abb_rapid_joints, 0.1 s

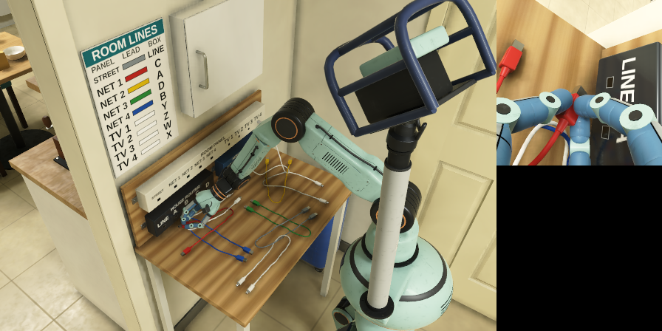R joints -8 50 97 -75 -39 96, 603 242 86, 41 68 -61, 90 -23 36, 6, tips 0 -15 146, 3 2 144, -12 8 146. Torso joints 301. Base. Camera -186 913 1200, 46 -61 -64, -80 -60 -1
MoveAbsJ [-7.7,49.5,97.5,-74.6,-39.2,96.4], vmax, fine, tool0;
g_MoveTo 6.3;
Set_thumb [0.0,-15.4,145.7];
Set_index [3.2,1.8,144.4];
Set_middle [-12.2,7.7,145.6];
Set_torso [300.9];
Set_base [0.0,0.0,0.0];

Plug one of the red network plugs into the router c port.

MoveAbsJ [-8.0,47.3,103.8,-58.5,-38.0,86.7], vmax, fine, tool0;
g_MoveTo 0.0;
Set_thumb [0.0,-5.3,140.7];
Set_index [-2.5,-1.2,141.4];
Set_middle [-1.2,-1.1,138.7];
Set_base [0.1,0.0,0.0];
